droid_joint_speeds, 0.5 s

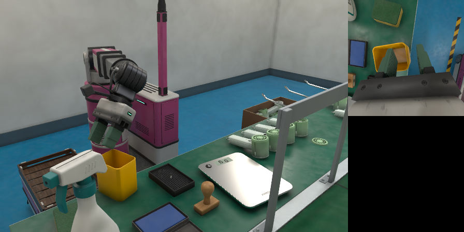R joints -70 97 127 209 -33 -73 -123, 356 850 888, 62 18 -76, 27 -96 0, 42. Camera 630 1484 1230, -58 -72 -38, -78 63 0

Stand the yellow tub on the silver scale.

[0.01, -0.08, 0.001, 0.000, -0.01, 0.07, 0.04, 0.75]
